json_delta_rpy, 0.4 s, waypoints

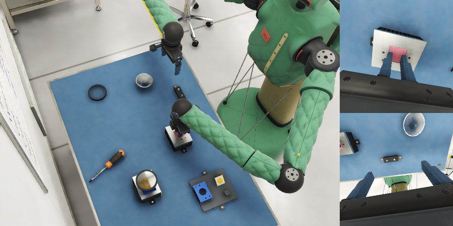R 630 -122 248, 0 0 -100, 0 -100 0, 110. L 717 128 72, 0 0 -100, 9 100 0, 19. Base. Camera 1253 829 1766, -28 -41 -87, -87 49 5

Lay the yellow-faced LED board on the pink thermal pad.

{"right": {"position": {"x": 0.1, "y": -0.1, "z": -0.2}, "rotation": {"roll": -0.1, "pitch": 0.0, "yaw": 0.0}}, "left": {"position": {"x": 0.4, "y": 0.0, "z": 1.2}, "rotation": {"roll": 0.0, "pitch": 0.1, "yaw": 0.0}, "grip": 0.43}}
